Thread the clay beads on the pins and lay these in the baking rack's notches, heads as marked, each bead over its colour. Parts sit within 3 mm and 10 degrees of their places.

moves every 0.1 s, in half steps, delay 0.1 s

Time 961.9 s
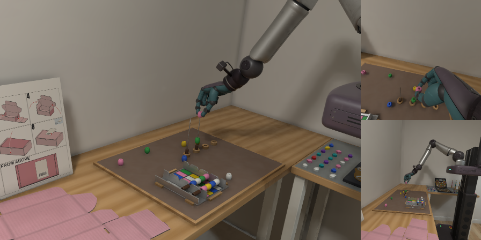C521 R527611557470593478441500581003t516536624i516563625m507545563r490543556l478542551e603487536

R504574498
R504584498
R504584498
R503572497
R503554497
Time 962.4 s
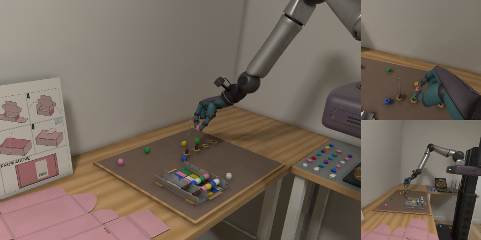C521 R527625557470593478441500581002t516536624i516563625m507545563r490543556l478542551e600498540

R503534497
hold
hold
hold
hold
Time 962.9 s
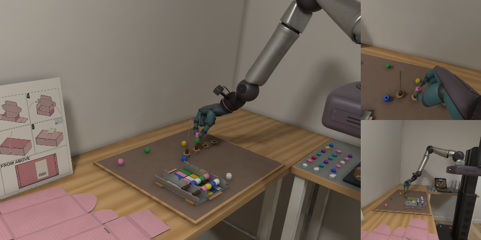C521 R527630556470593478441500581002t516536624i516563625m507545563r490543556l478542551e599504542

R502498499t501510497i501488496
Rt500503499i500496499
R502496499t500499500i500501500
R504498498t500497500i500504500
R514498502t500496500i500505500
R528502505t500485500i500512500m500499505r500498504l501498502
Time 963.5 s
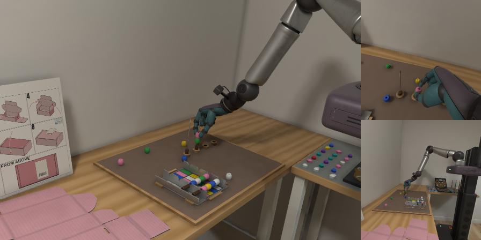C521 R527630556470593478441500581006t516534624i516565625m507545563r490543556l478542551e599504542

R553506501t499487500i499509500m500499506r500499503l500499503
R572510485i499504500m499500506r500498507l501498505
R582514453m499500506r500500504l500499503
R579516417m499500505r500500504l500500502
R568518387m500500502r500500502l500500502
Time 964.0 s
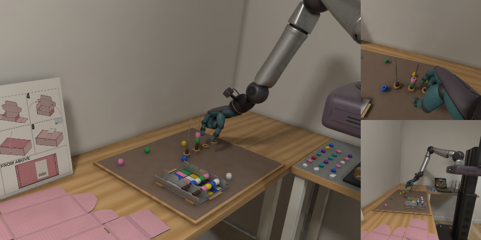C521 R537632555470593478441500581024t515521624i515574625m506544570r490541562l478540556e606504544

R556518370m500500502r500500502
R547518361r500500502
R542518359r500500502l500500502
R533520363m500500501r500499501
R524520373r500499501l501500501
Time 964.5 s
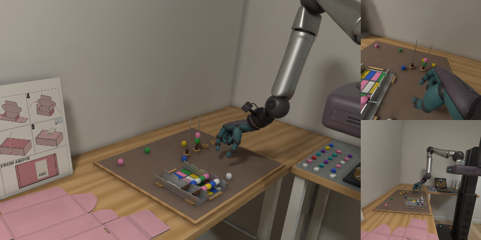C521 R548635531470593478441499581024t515520624i515574625m506544573r490541565l478540558e602506544

R516520399
R510516430
R506510460
hold
hold
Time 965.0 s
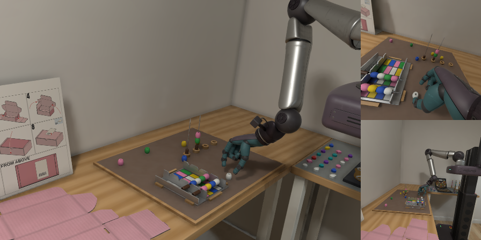C521 R551639512470593478441500581024t515520624i515574625m506543574r490540566l479540559e594515543

hold
hold
R501514497t500505500i500496500
R500528500
R500534500i500495500
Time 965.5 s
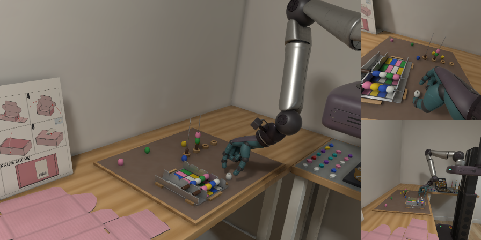C521 R551640511470593478441500581021t515522624i515572625m506543574r490540566l479540559e594516542

R500528500t500504500i500495500
Ri500495500
R502508499t500503500i500495500
Rt500504500i500495500
Ri500495500
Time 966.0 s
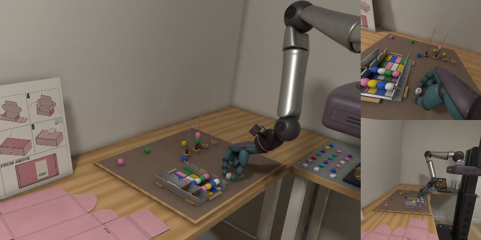C521 R551645511470593478441500581012t515527624i515565625m506544574r490540566l479540559e593521543

Rt499504500i500495500
Rt499504500i500495500
Rt499500500i500499500
Rt501505499i501494498m500500499r500500499
Rt501511496i502488495m500500497r500500497l500500497
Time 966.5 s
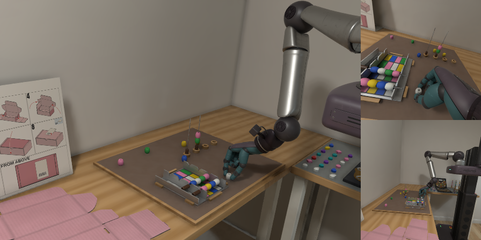C521 R551645511470593478441500581007t515530625i515561626m506544574r490540566l479540559e593521543

R502498499t502516495i503485494
R500492500i502487495m500500497r500500497
R499476503t502516495i502487495m500500497r500500497l501501498
R494454511m500500497l501501498
R486426528i502487496m500500497r500500497l501501498
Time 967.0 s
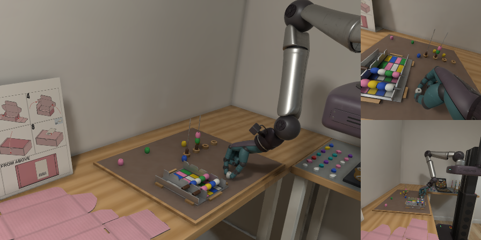C521 R551643511470593478441500581005t515532624i516558625m506544570r490540562l479540556e593520543

R478404545m500500497r500500497l500500498e527384488
R470388561e536366477
R464382571m500500497r500501497l500500498
R459382580
R454384584
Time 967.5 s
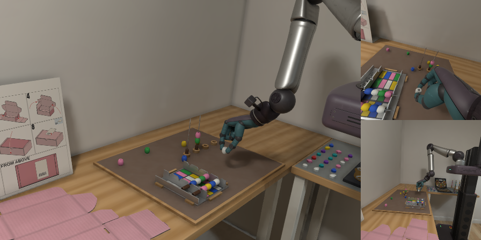C521 R545624522470593478441500581004t516532624i516559625m506544566r490541558l479541553e598499540

R453390591i502486495m500501498r499501499l500501499
R449398597
R445418608
R440438612m500500499r500502499
R441472609
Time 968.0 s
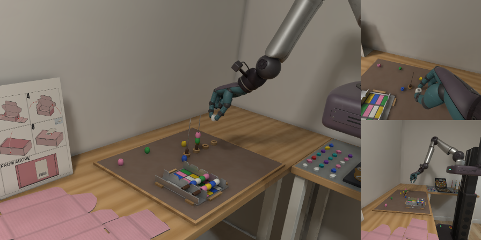C521 R535604541470593478441500581005t516532624i516559625m506545563r490542556l478542551e605478532

R449502597
R466524570
R480532544
R491524519
hold
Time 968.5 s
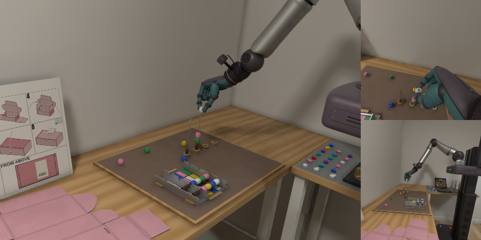C521 R526606556470593478441500581005t516532624i516559625m506545563r490543556l478542551e606483535

hold
hold
hold
R501502502
R501504502
R500508500
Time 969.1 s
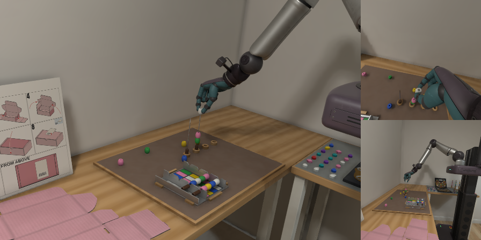C521 R526607557470593478441500581005t516532624i516559625m506545563r490543556l478542551e605485536

R502510499
R501514497
R502520499
R502532499
R504546498
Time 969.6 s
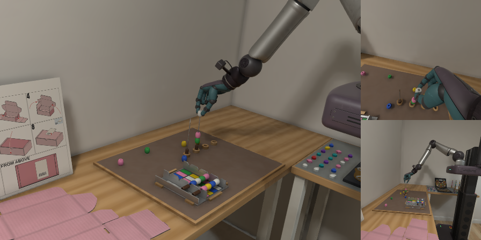C521 R526610557470593478441500581005t516533624i516559625m506545563r490543556l478542551e604487537

R503564497
R503574497
R501570497
R503556497
R504536498
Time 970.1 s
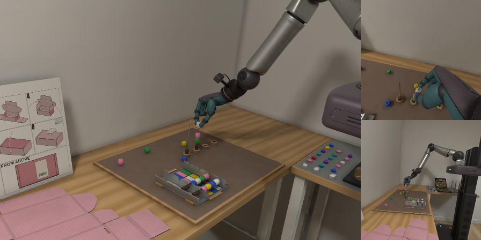C521 R526621557470593478441500581004t516533624i516559625m506545563r490543556l478542551e603497541

R504520498
hold
hold
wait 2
R502498499t500507498i501493497
Rt500499500i500499500
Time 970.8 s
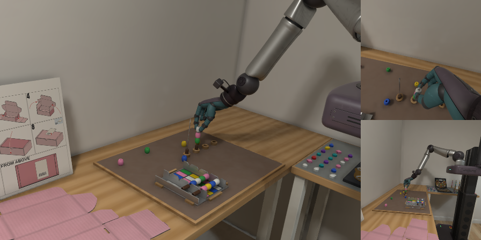C521 R526625557470593478441500581004t516533624i516559625m506545563r490543556l478542551e602501542

Rt500498500i500502500
Rt500496500i499504500
R507504506500496500500t500490500i500512500m500500502r500499502l500499501
R511512515500492500500t499487500i499514500m500501504r500500504l500498504
R517526534500482500500t499492500i500510500m500500505r500499504l500499503
R515540548500474500500t499498500i500504500m500500506r500497504l501499505
